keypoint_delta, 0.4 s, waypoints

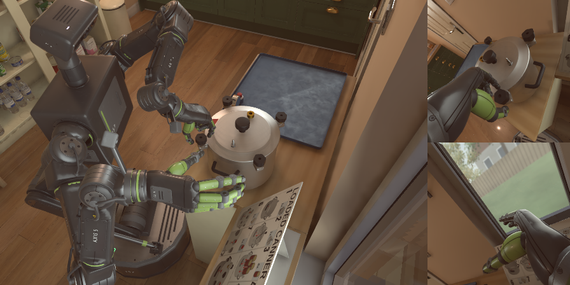R -13 487 346, 76 25 61, 65 -20 -73, 96, tips 15 -12 123, 21 106 124, 4 106 125, -13 107 122, -28 104 102. L -71 702 612, 0 100 0, -91 0 -41, 27, tips 15 -18 124, 15 -76 125, 6 -44 74, -10 -40 66, -22 -39 59. Base. Camera 898, -3 77 64, 100 4 0

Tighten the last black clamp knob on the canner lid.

R500500499500500500500500500i500500500m500500500r500500500 L500503501522499510477500489t500491500i500509500m499500500r500500500l500500500 B500500500
